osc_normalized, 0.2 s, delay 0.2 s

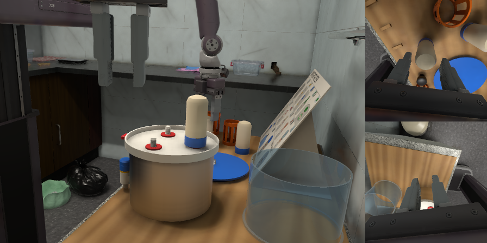R 470 -387 328, 0 -1 -100, -94 -33 0, 26. L 423 282 121, 0 0 -100, 84 -54 0, 57. Base. Camera 636 -704 375, -28 92 -27, 95 30 4

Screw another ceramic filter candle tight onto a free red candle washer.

[0.000, 0.000, 0.000, 0.000, 0.000, 0.000, 0.46, -0.003, -0.001, -0.026, 0.000, 0.000, 0.000, -0.21, 0.000, 0.000, 0.000]
